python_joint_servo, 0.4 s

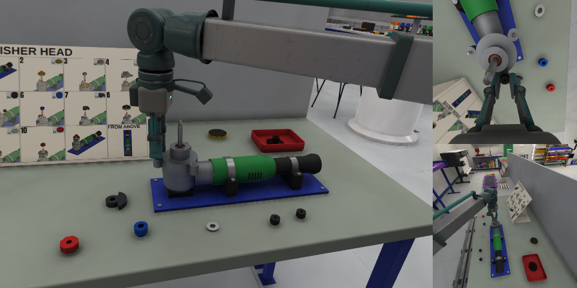R joints 37 91 242 242 0 -91 161, 808 -562 119, 0 0 -100, 30 96 0, 18. Torso joints 687. Base. Camera 846 -4 403, -25 -86 -44, -97 25 7
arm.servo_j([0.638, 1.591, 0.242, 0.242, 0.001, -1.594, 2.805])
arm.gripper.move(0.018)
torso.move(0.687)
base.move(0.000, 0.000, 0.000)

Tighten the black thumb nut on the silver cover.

arm.servo_j([0.638, 1.591, 0.242, 0.242, 0.001, -1.593, 2.832])
arm.gripper.move(0.033)
